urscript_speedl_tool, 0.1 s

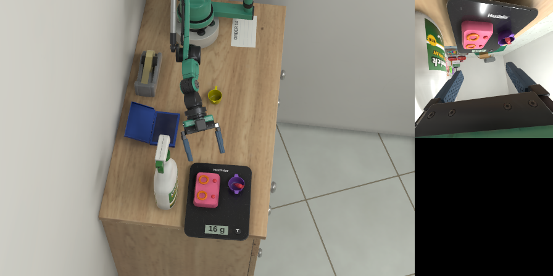R 8 1580 877, 24 52 -82, 96 2 29, 76. Camera 1698, 1 86 50, 100 -1 0

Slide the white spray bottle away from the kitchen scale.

speedl(in_tool([0.014, -0.108, -0.107, 0.49, -0.17, 0.28]), a=5)
rq_move(2)
